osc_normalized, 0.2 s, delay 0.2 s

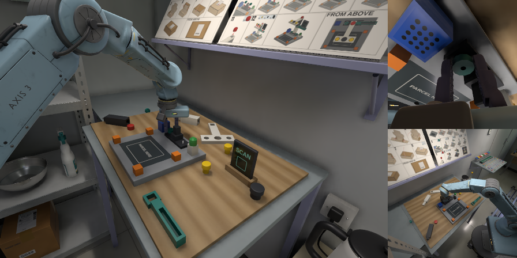R 657 -122 64, 0 0 -100, 36 -93 0, 26. Camera 43 -358 392, 87 19 -44, 24 -97 5

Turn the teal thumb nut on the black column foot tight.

[0.000, 0.000, 0.000, 0.000, 0.000, 0.000, 0.34]
